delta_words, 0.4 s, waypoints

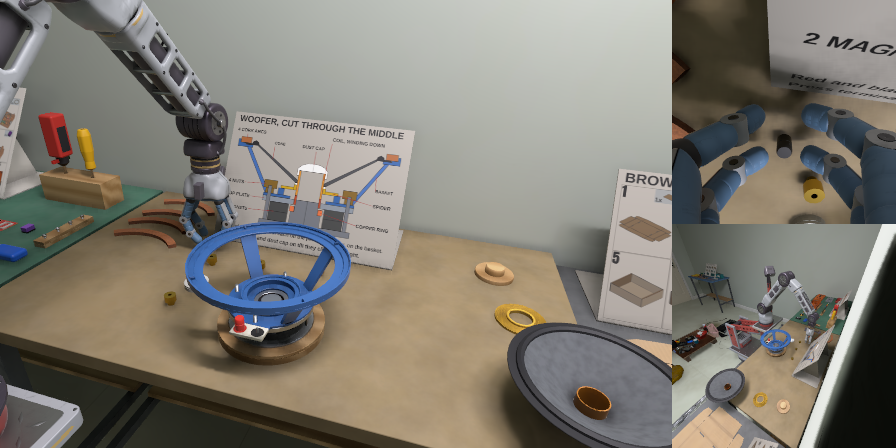R -258 458 837, -1 100 -4, 99 1 -10, 26, tips 19 -21 147, 18 21 146, -18 21 146, -18 -21 146. Base. Camera 488, 2 45 89, 100 -5 0

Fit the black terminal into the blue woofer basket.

R down 7 near 1 open 1t500500500i500500500m500500500r500500500 B500500500
